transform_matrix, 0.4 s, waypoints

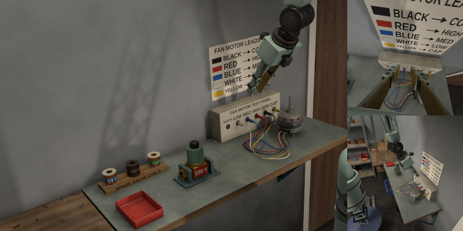R 671 -189 213, 55 1 -83, 0 -100 -1, 40. Base. Camera -372 822 697, 80 -48 -37, -54 -83 -10
matrix: 0.832 0.004 0.555 0.671 -0.001 -1.000 0.007 -0.189 0.555 -0.006 -0.832 0.213; gripper: 0.040
base: 0.000 0.000 0.000

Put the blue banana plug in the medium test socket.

done
